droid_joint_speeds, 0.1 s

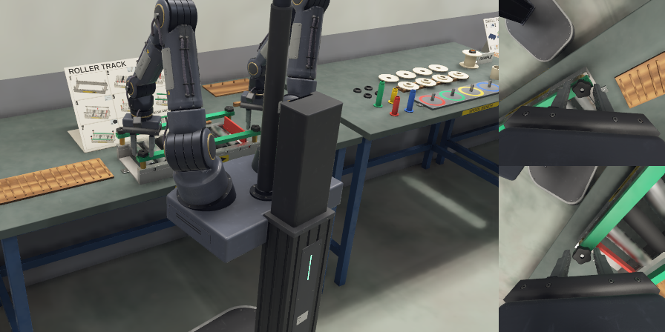R joints -16 13 -30 132 -24 33 -118, 308 -277 114, 0 0 -100, 83 55 0, 43. L joints -49 37 -45 119 9 37 136, 381 140 114, 0 0 -100, 73 69 0, 43. Torso joints 581. Base. Camera -981 1002 981, 62 -61 -49, -67 -74 6

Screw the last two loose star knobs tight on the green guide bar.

[0.00, 0.00, 0.00, 0.00, 0.00, 0.00, 0.00, 0.75, 0.00, 0.00, 0.00, 0.00, 0.00, 0.00, 0.00, 0.75, 0.000, 0.000, 0.000, 0.00]
